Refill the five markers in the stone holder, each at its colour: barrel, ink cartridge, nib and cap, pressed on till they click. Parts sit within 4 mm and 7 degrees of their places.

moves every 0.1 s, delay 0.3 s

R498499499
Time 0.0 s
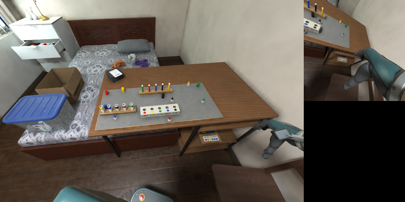C549 R601607293499600499531501595096t515488623i521606624m504606625r487607622l472604602e617545191

hold
Ri501500500r500489501l500498501
R499500500i502500500m501500500r500458494l502476507
Ri502500500m502500500r502437467l506446496
Rm502500500r503449447l507439468
Rr502476456l505461455
Rr501496479l501489465
Rl500501483
Rr500500498
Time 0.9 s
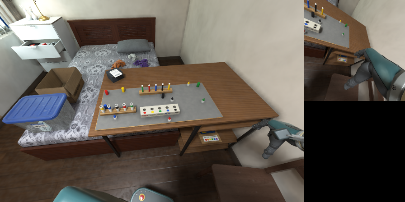C549 R601607293499600499531501595096t515488623i523605624m506606625r489543591l477550598e617545191

Rr500501496l501500497 B503502504
B511509515
Rr500500498 B522518531
Rr500500499 B532527546
B540534557
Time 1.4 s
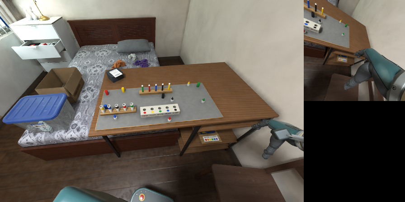C549 R601607293499600499531501595096t515488623i523606624m506606625r490539568l479539560e617545191

B544539563
B546540566
B545540566
B542537562
B537532554
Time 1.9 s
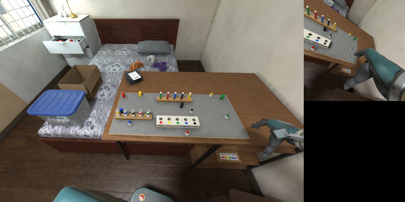C549 R600607293499600499531501595096t515488623i523606624m506606625r490540566l479539560e616546191

B529525543
B520517529
B509508514
hold
hold
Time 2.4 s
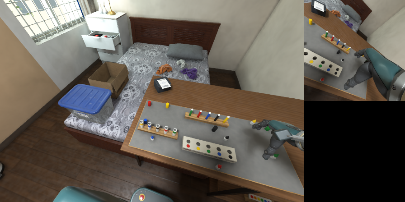C549 R601607292499600499531501595096t515488623i523606624m506606625r490540566l479539560e617544189

hold
hold
hold
hold
hold
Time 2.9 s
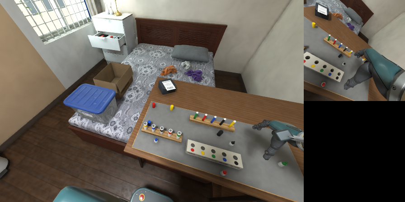C549 R601607293499600499531501595096t515488623i523606624m506606625r490540566l479539560e616544191

hold
hold
R498503500e500502499
R498510500e499509499
R499518500e499517499
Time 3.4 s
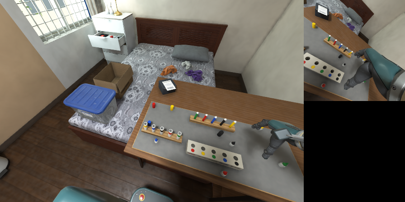C549 R601607293499600499531501595096t515488623i523606624m506606625r490540566l479539560e617545191

R499521499e499521498
R499517500e499517499
R498511500e500511498
R498504499
hold
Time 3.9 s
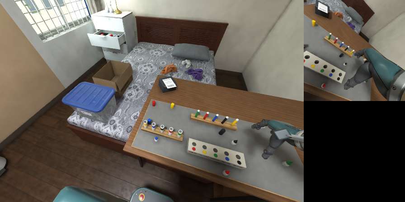C549 R601607293499600499531501595096t515488623i523606624m506606625r490540566l479539560e617546191

hold
hold
R486500506500498500500
R471500512500495500500t500503501i500494501m500497500
R460500518500493500500t500508501i500489501m500492500
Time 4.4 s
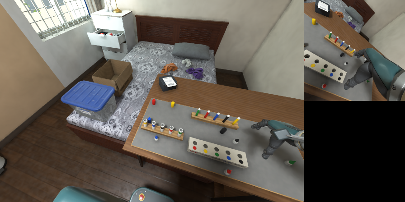C549 R601607293499600499531501595096t515488623i523606624m506606625r490540566l479539560e617545191

R454500520500493500500t500512501i501486501m500488500
R451500522500492500500t500512500i501488500m500488500
R450500522500492499500t500511500i500489500m500488500
R450502521500492499500t500512500i500489500m500488500
R451506520500492500500t500514500i500488500m500488500
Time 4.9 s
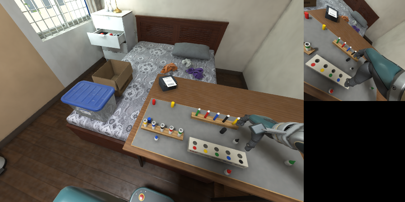C549 R586607300499600499522501597086t515496624i523594626m506599625r490540566l479539560e620560203

R453511520500492500500t500512500i500488500m500488500
R454518519500492500500t500511500i500493500m500488500
R457524518500493500500t500509500i500494500m500495500
R460529516500494500500t500502500m500495500
R461532516500494500500t500503500m500497500
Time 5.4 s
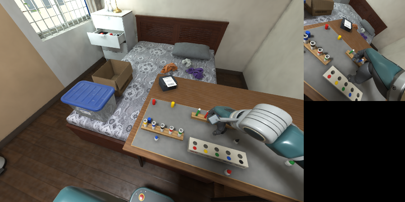C549 R560610311500600499507501600048t515515624i524576626m506580625r490540566l479539560e616584231

R461532516500494500500t500505499i500496499m500496499l500500499
R462532515500494500500t502523494i499488497m500489496r500500498l500500498e478520521
R464531514501494500500t500502500i500499500m500498500r500501500l500500499
R471525512501495500500t500495501i500504501m500502501l500500501
R478518508500496500500r500500501l500500501
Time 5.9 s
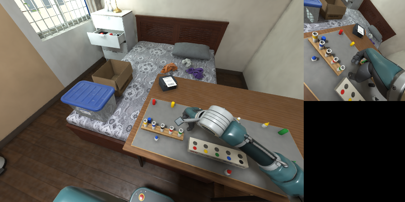C549 R538626321500600498495502600032t515523624i524570625m506571625r490540566l479539560e604599248

R488509504
hold
hold
hold
hold
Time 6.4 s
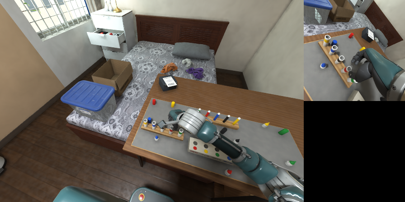C549 R525637326500600498487502599030t515524624i524570625m506570625r490540566l479539559e595606255

hold
hold
R498500499
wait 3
R499510498501500500500
R499520497
R500525497
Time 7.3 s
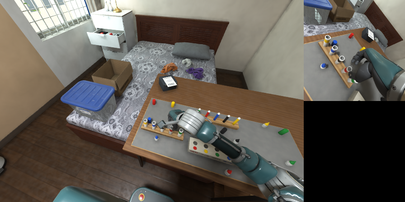C549 R525637326500600498487502599031t515524624i524570625m506570625r490540566l479539559e595606255

R499523498t500502500i500497500m500498500
R499516499t500504500i500495500m500496500
R498507500t500504500i500495500m500496500
R499502500t500504500i500495500m500496500
Rt500503500i500495500m500496500
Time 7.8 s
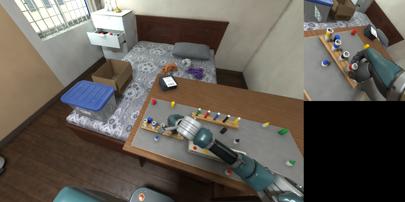C549 R525648325500600499487501599029t515525624i524568626m506569625r490540566l479539559e594609251

Rt499503500i500494500m500496500
R499497499t499503500i500494500m500496500
R499484499t500504500i500494500m500496500
R499469500t500499500i500500499m500495500e505488511
R499456499m500495500e506484516
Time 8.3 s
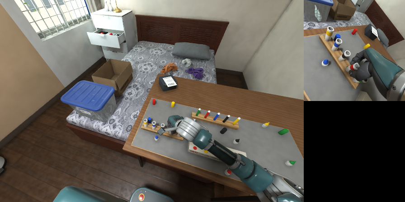C549 R525649325500600499487501599017t515530624i524560626m506562625r490540566l479539559e594610250

R502450498500499499500t501506498i499495498m500499499e508481515
R513456491500495500500t501513497i499492499m500499498r500500497l500500498
R527468483500490500500t501517495i499491498m500497497l501500497
R539486476500487500500t501513497i499493498r500500497
R544502474500485500500t502513497i498492497m500495498r500500497l501501497
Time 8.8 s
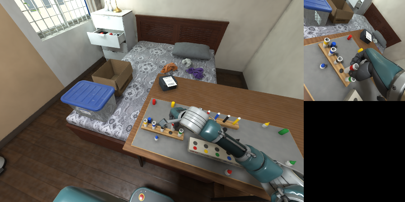C549 R526629325500600500485500599015t515529624i524558625m506559625r490540566l479539559e596604256

R543515474499486500500t503513497m500494498r500500497
R539521477500487500500i498492497r500500497l500500498
R530521482500490500500r500500497l500500498
R521516487500493500500
R511509493500496500500t503514496m499495498r500501497l500501498
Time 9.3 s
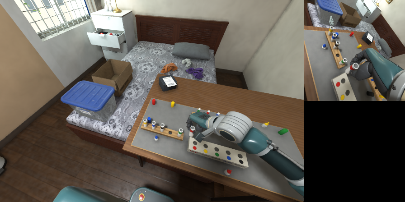C549 R548628313500600499462501592013t514531624i524557626m506560625r490540561l479540555e613590234

R503503498
hold
Rr499501499l500501499
R498501499
R497508499499500504500
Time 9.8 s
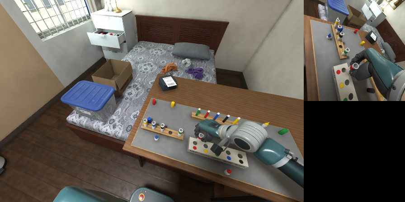C549 R556634308500600499453500588013t514531624i525557626m506559625r490541557l479541552e617583221

R495514500498500508500i498491497m500496498r500501499
R496515500498500506500
R497513500
R499513499
R500515499
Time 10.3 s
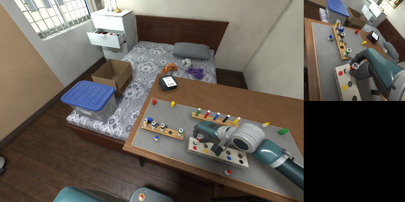C549 R555638308493600497453499588013t514531624i525557626m506559625r490542556l478541551e617584221

R501516500
R500516500
R500510500
hold
hold
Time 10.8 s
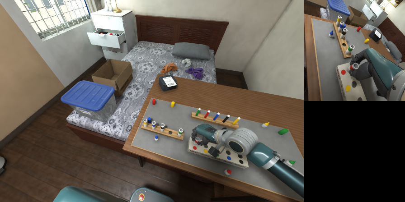C549 R555646308492600497453499588013t514531624i525557626m506559625r490542556l478541551e616587220

hold
R498501499t502507498i499495498m500498499
R498500499t499500500i500499500m500500501
Rt500499500i500501500m500501500
R499500499t500499500i500502500m500502500
Rt501498500i500503500m500503500
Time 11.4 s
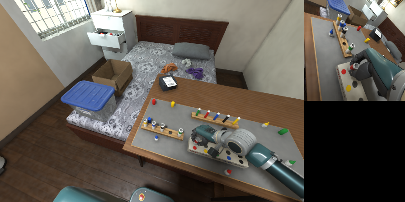C549 R555647309492600497453499588012t514531624i525557626m506559625r490542556l478541551e615588221

R499497499t500501500i499500500m500500499
R498484499t500496500i500506500m500505500r500500501l500500501
R497469500t500494500i499511500m500507500r500500503
R489462504500499500500t501495500r500499503l501498505
R480465508500496500500t501498500m500504501r500498507l500499504
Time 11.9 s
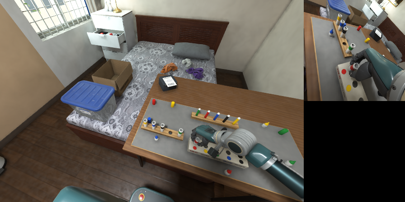C549 R555647308492600497453499588018t514528625i525559626m506562625r490542556l478541551e615588220

R473477511500489500500
R470489512501484499500l500500502e493508531
R465497515501482499500r500500502e489511537
R459499516501481499500m501500500r500500502l500500502
R456500517501481499500l500500502
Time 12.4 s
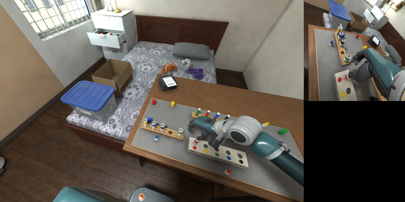C549 R548631311492600497446499584031t515523625i524570626m506569625r490540563l478540556e615587228

R456500517501482499500
R457500517501482499500
R457500517502481499500l501499501
R458499517502481499500
R459500517501482499500
